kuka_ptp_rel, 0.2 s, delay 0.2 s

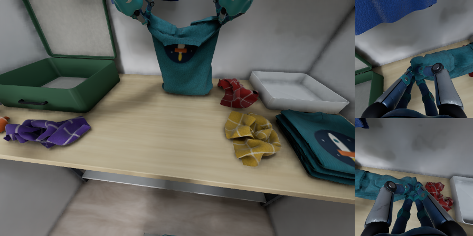R joints 83 36 -79 83 -145 58 31, 673 -89 1111, 82 11 -56, -30 -76 -58, 5, tips 0 -13 119, 11 0 129, 0 6 128, -1 0 126. L joints 71 44 -65 87 -143 54 4, 681 164 1109, 81 -15 -57, 16 -87 47, 3, tips 0 13 118, 5 0 127, 0 -4 127, -5 0 122. Torso joints 544. Base. Head 5 42. Camera 160 8 1144, 74 7 -67, 9 -100 0

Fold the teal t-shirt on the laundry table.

R: PTP_REL {A1 -0.73, A2 0.25, A3 -0.48, A4 3.11, A5 1.28, A6 2.70, A7 0.99}
R: GRIP(0.0)
L: PTP_REL {A1 -0.98, A2 0.96, A3 -0.75, A4 3.51, A5 0.80, A6 2.48, A7 1.08}
L: GRIP(0.0)
SET_torso({t1 -1.1})
